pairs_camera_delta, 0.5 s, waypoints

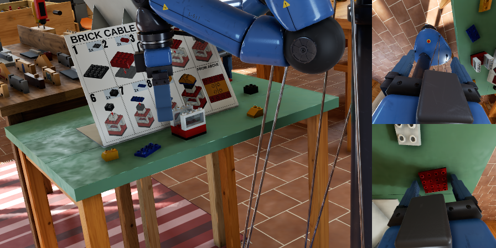R 110 -155 1726, 10 94 34, 72 -30 62, 82. L -43 -35 1024, 10 94 34, -6 -33 94, 94. Base. Camera 460, -10 -94 -34

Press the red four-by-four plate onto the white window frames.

R: position x=+0 y=+2 z=+1 rotation rx=+0.1 ry=+0.0 rz=+0.0 grip=-40 | L: position x=+0 y=+0 z=+0 rotation rx=+0.1 ry=+0.0 rz=+0.0 | base forward=+0 left=+0 turn_left=+0.0
